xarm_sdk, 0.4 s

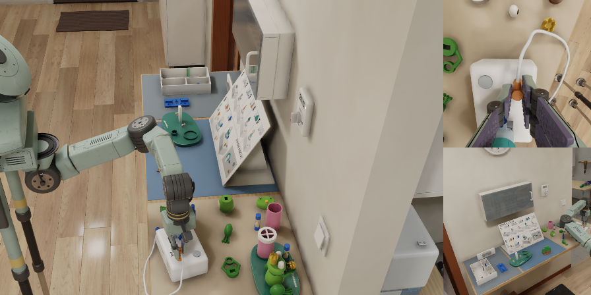R 604 -386 117, 1 1 -100, -99 -15 -1, 13. Base. Camera 423 -1437 1333, 21 76 -62, 97 -24 4
arm.set_servo_cartesian([603.8, -386.1, 117.4, -179.2, 0.4, -81.5])
arm.set_gripper_position(95)
base.move(0.0, 0.0, 0.0)

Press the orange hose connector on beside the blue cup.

arm.set_servo_cartesian([603.9, -385.2, 115.4, -179.4, -0.1, -80.0])
arm.set_gripper_position(3)
base.move(0.2, 0.2, 0.0)
